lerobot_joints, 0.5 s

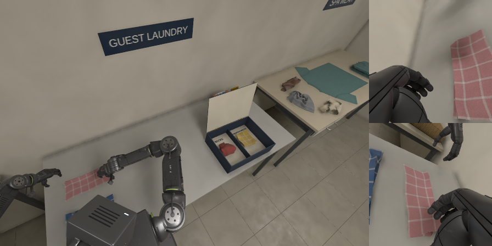R joints 93 29 -106 110 64 -45 40, 479 21 136, 0 -1 -100, 60 80 -1, 58, tips 13 4 104, 18 75 105, 3 75 105, -11 75 102, -22 74 92. L joints 91 56 -105 77 118 -46 -50, 598 293 132, 7 5 -100, -54 84 1, 58, tips 13 -4 105, 18 -75 105, 3 -74 105, -10 -75 102, -23 -76 91. Torso joints 722. Base. Camera -49 -157 1116, 54 -33 -77, -47 -88 5
{"right_j1.pos": 92.9, "right_j2.pos": 29.2, "right_j3.pos": -105.8, "right_j4.pos": 109.6, "right_j5.pos": 63.8, "right_j6.pos": -44.9, "right_j7.pos": 39.7, "right_grip.pos": 72, "right_thumb_x.pos": 12.8, "right_thumb_y.pos": 3.8, "right_thumb_z.pos": 104.2, "right_index_x.pos": 17.7, "right_index_y.pos": 74.7, "right_index_z.pos": 105.3, "right_middle_x.pos": 3.1, "right_middle_y.pos": 74.7, "right_middle_z.pos": 105.0, "right_ring_x.pos": -10.6, "right_ring_y.pos": 74.7, "right_ring_z.pos": 102.3, "right_little_x.pos": -22.4, "right_little_y.pos": 73.6, "right_little_z.pos": 92.1, "left_j1.pos": 91.2, "left_j2.pos": 55.6, "left_j3.pos": -105.2, "left_j4.pos": 77.5, "left_j5.pos": 118.3, "left_j6.pos": -45.7, "left_j7.pos": -50.1, "left_grip.pos": 72, "left_thumb_x.pos": 12.6, "left_thumb_y.pos": -3.8, "left_thumb_z.pos": 104.6, "left_index_x.pos": 17.5, "left_index_y.pos": -74.6, "left_index_z.pos": 105.0, "left_middle_x.pos": 3.1, "left_middle_y.pos": -74.5, "left_middle_z.pos": 105.1, "left_ring_x.pos": -10.4, "left_ring_y.pos": -75.0, "left_ring_z.pos": 102.2, "left_little_x.pos": -23.0, "left_little_y.pos": -76.3, "left_little_z.pos": 90.8, "t1.pos": 721.6, "forward.pos": 0.0, "left.pos": 0.0, "turn_left.pos": 0.0}

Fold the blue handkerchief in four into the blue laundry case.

{"right_j1.pos": 95.7, "right_j2.pos": 32.0, "right_j3.pos": -106.4, "right_j4.pos": 116.4, "right_j5.pos": 80.2, "right_j6.pos": -42.4, "right_j7.pos": 13.3, "right_grip.pos": 72, "right_thumb_x.pos": 12.8, "right_thumb_y.pos": 3.8, "right_thumb_z.pos": 104.2, "right_index_x.pos": 17.6, "right_index_y.pos": 74.8, "right_index_z.pos": 105.3, "right_middle_x.pos": 3.2, "right_middle_y.pos": 74.9, "right_middle_z.pos": 105.0, "right_ring_x.pos": -10.6, "right_ring_y.pos": 75.6, "right_ring_z.pos": 102.3, "right_little_x.pos": -23.1, "right_little_y.pos": 76.7, "right_little_z.pos": 90.8, "left_j1.pos": 89.4, "left_j2.pos": 53.9, "left_j3.pos": -99.9, "left_j4.pos": 72.7, "left_j5.pos": 123.0, "left_j6.pos": -59.3, "left_j7.pos": -70.4, "left_grip.pos": 72, "left_thumb_x.pos": 12.7, "left_thumb_y.pos": -3.5, "left_thumb_z.pos": 104.5, "left_index_x.pos": 17.5, "left_index_y.pos": -74.7, "left_index_z.pos": 105.0, "left_middle_x.pos": 3.1, "left_middle_y.pos": -74.6, "left_middle_z.pos": 105.1, "left_ring_x.pos": -10.4, "left_ring_y.pos": -75.2, "left_ring_z.pos": 102.2, "left_little_x.pos": -23.0, "left_little_y.pos": -76.3, "left_little_z.pos": 90.8, "t1.pos": 721.6, "forward.pos": 0.0, "left.pos": 0.0, "turn_left.pos": 0.0}
